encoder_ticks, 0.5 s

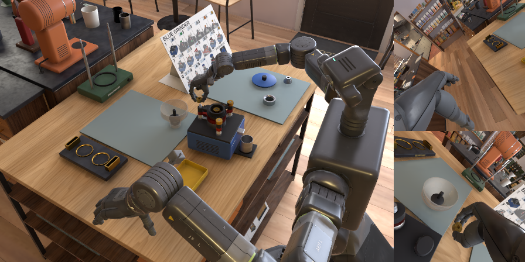R joints 94 51 -101 79 73 -48 34, 621 -323 111, 0 0 -100, 100 5 0, 16, tips 15 32 124, 24 63 125, 6 63 125, -10 43 56, -22 42 51. L joints 11 110 18 93 107 -78 9, 398 487 409, 0 0 -100, -100 0 0, 96, tips 15 12 123, 21 -106 124, 4 -106 125, -13 -107 122, -28 -104 102. Torso joints 296. Base. Camera 27 858 1142, 34 -65 -68, -90 -44 -2
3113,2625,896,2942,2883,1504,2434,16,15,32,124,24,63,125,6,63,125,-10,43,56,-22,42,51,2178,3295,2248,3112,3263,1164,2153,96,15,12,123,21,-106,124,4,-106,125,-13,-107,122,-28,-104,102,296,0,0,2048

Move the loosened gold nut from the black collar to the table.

3020,2528,852,2796,2696,1474,2826,1,17,50,118,22,54,123,6,54,122,-10,42,56,-21,42,51,2178,3292,2246,3114,3261,1165,2154,96,15,12,123,21,-106,124,4,-106,125,-13,-107,122,-28,-104,102,297,0,0,2048
